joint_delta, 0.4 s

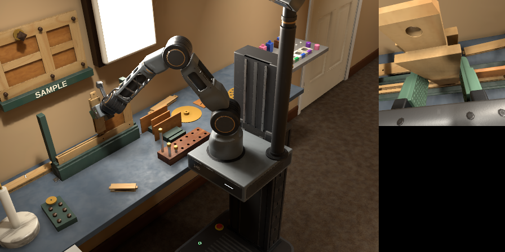R joints 52 26 109 -99 30 123, 326 -496 1049, 1 -82 -57, -100 -1 0, 45. Torso joints 542. Base. Camera 1063 882 1964, -56 -61 -56, -71 70 -5

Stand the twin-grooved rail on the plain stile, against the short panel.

R499507501487503516490 B500500500
